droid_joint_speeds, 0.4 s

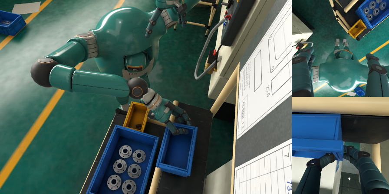R joints 127 65 -97 103 -101 34 124, 616 -44 323, 67 49 -56, -67 73 -17, 4, tips 0 -11 145, 12 6 146, -12 13 146. L joints 159 50 -83 79 -36 112 -15, 302 40 514, 0 0 -100, 0 -100 0, 126, tips 0 75 145, 12 -74 147, -12 -74 147. Torso joints 458. Camera 785 -300 956, -47 25 -84, 47 88 0

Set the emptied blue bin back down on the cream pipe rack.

[-0.02, -0.01, -0.04, -0.01, -0.02, -0.05, 0.02, 1.00, 0.000, 0.000, 0.000, 0.000, 0.000, 0.000, 0.000, 0.000, 0.000, -0.02, 0.00, -0.01, 0.00, 0.00, -0.01, -0.01, 0.00, 0.000, 0.000, 0.000, 0.000, 0.000, 0.000, 0.000, 0.000, 0.000, 0.004]
